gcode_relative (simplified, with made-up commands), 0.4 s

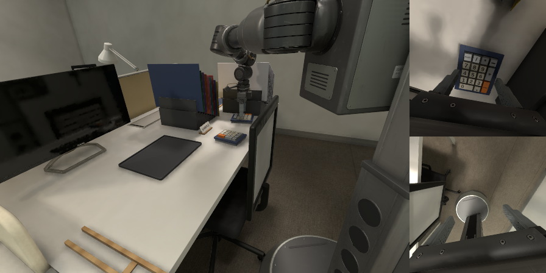R 351 -163 1034, 0 0 -100, 0 -100 0, 110. L 625 219 803, 0 0 -100, 93 -37 0, 81. Camera -437 486 1184, 90 -4 -43, -7 -100 -6

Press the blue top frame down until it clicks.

T1 G91 G1 X-0.1 Y0.2 Z0.0
T2 G91 G1 X-0.6 Y0.8 Z15.3
